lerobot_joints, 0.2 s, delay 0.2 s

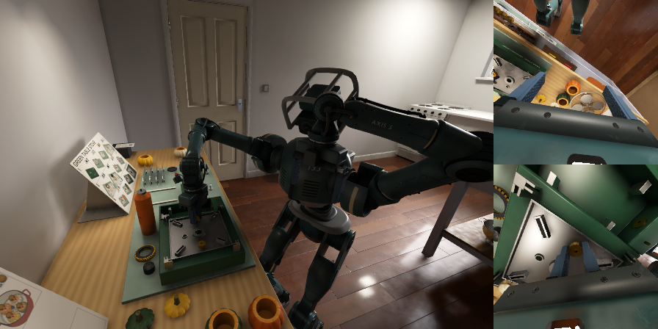R joints 117 40 -115 100 -70 80 119, 467 -185 97, 0 0 -100, -90 -43 0, 25. L joints 155 42 -110 107 142 -102 62, 308 171 327, 0 0 -100, 0 100 0, 110. Torso joints 315. Base. Camera 777 419 618, -62 -67 -42, -74 67 2
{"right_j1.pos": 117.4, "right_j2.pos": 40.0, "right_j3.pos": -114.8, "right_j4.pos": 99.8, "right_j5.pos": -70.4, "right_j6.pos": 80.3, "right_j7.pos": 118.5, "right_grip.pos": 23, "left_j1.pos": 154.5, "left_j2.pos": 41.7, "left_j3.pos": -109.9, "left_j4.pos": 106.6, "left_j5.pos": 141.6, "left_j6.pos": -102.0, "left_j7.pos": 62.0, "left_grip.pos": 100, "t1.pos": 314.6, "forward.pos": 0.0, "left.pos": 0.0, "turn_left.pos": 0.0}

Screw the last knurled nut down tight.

{"right_j1.pos": 120.1, "right_j2.pos": 38.9, "right_j3.pos": -118.5, "right_j4.pos": 99.7, "right_j5.pos": -68.4, "right_j6.pos": 78.1, "right_j7.pos": 150.9, "right_grip.pos": 36, "left_j1.pos": 154.6, "left_j2.pos": 41.7, "left_j3.pos": -109.9, "left_j4.pos": 106.6, "left_j5.pos": 141.6, "left_j6.pos": -102.0, "left_j7.pos": 62.0, "left_grip.pos": 100, "t1.pos": 314.2, "forward.pos": 0.0, "left.pos": 0.0, "turn_left.pos": 0.0}
